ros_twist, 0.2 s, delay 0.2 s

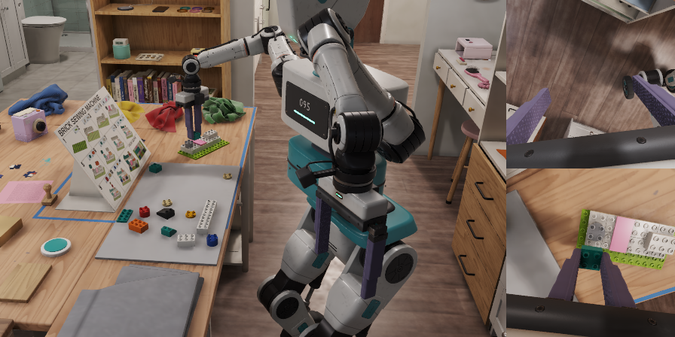R 214 -636 91, 0 1 -100, -89 -45 -1, 30. L 354 471 287, 0 0 -100, 0 -100 0, 128. Base. Camera 838 1064 861, -41 -79 -45, -89 45 1

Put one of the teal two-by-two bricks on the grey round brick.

right_twist: {linear: {x: 0.007, y: -0.018, z: -0.030}, angular: {x: 0.00, y: 0.00, z: 0.00}}
right_gripper: {position: 0.020}
left_twist: {linear: {x: 0.000, y: 0.000, z: 0.000}, angular: {x: 0.00, y: 0.00, z: 0.00}}
left_gripper: {position: 0.128}
cmd_vel: {linear: {x: 0.000, y: 0.000}, angular: {z: 0.00}}
